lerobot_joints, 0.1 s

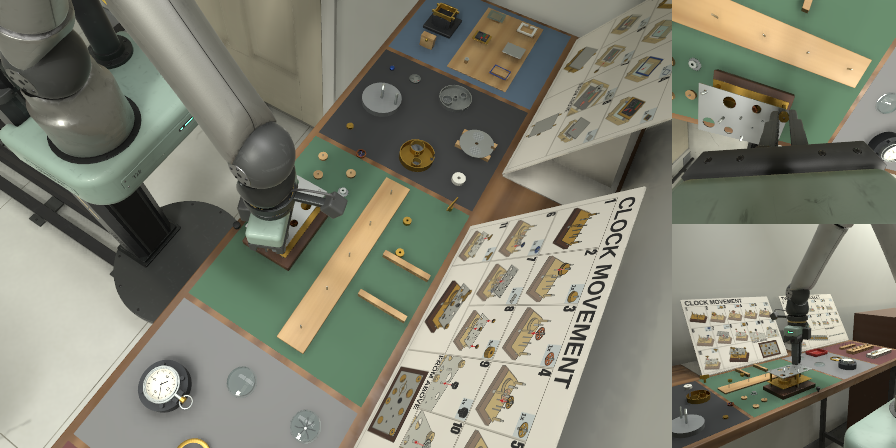R joints -6 21 -9 121 5 38 151, 462 -13 927, 0 0 -100, 40 -92 1, 14. Torso joints 516. Base. Camera 693 -234 1586, -23 39 -89, 85 53 1
{"j1.pos": -6.2, "j2.pos": 20.7, "j3.pos": -9.0, "j4.pos": 121.2, "j5.pos": 4.7, "j6.pos": 38.2, "j7.pos": 150.6, "grip.pos": 13, "t1.pos": 516.4, "forward.pos": 0.0, "left.pos": 0.0, "turn_left.pos": 0.0}

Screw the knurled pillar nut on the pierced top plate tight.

{"j1.pos": -6.5, "j2.pos": 20.6, "j3.pos": -9.4, "j4.pos": 121.4, "j5.pos": 4.6, "j6.pos": 38.0, "j7.pos": 151.7, "grip.pos": 0, "t1.pos": 516.4, "forward.pos": 0.1, "left.pos": 0.0, "turn_left.pos": 0.0}
